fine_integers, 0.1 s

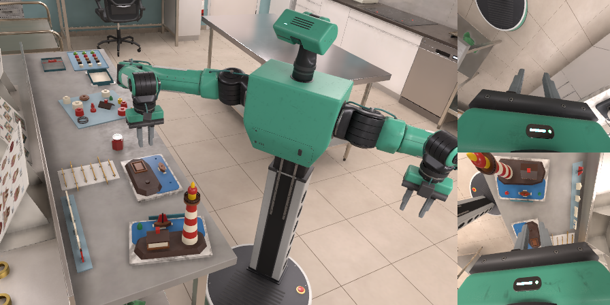R 434 -374 382, 0 0 -100, 80 -59 0, 22. L 307 451 410, 0 -2 -100, 1 100 -2, 40. Base. Camera 1270 295 1085, -76 -33 -56, -46 88 10
43440,-37412,38207,-28039,-14129,-88,2221,30674,45084,41024,-148,-31373,314,3995,0,0,0

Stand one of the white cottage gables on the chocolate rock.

43707,-37820,37727,-28037,-14126,-106,2220,30592,44999,41081,-149,-31387,289,3995,5,12,1
